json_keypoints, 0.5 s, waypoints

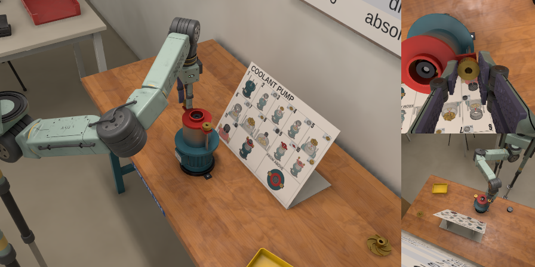R 743 21 988, 0 0 -100, 0 100 0, 26. Base. Camera 390 -959 1809, 28 68 -68, 93 -38 0
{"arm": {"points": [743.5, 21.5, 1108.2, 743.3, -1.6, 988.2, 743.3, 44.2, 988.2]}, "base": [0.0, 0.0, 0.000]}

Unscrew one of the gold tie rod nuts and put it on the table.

{"arm": {"points": [744.1, 20.9, 1112.1, 754.7, 5.8, 992.1, 732.9, 36.1, 992.1]}, "base": [0.0, 0.2, 0.000]}
